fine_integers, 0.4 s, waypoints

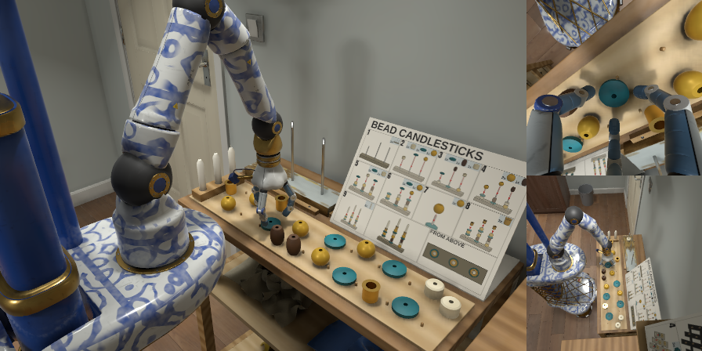R 403 19 52, 0 0 -100, 90 43 0, 63, tips 0 -39 146, 34 20 147, -34 20 147. Base. Camera -252 -702 688, 58 66 -47, 74 -67 -4
40294,1945,5195,16766,26550,-57,6285,0,-3947,14643,3429,1977,14655,-3392,1970,14684,0,0,0

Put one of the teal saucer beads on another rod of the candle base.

40198,1968,2662,16894,26495,74,5483,0,-3633,14711,3186,1798,14657,-3230,1872,14687,1,3,0
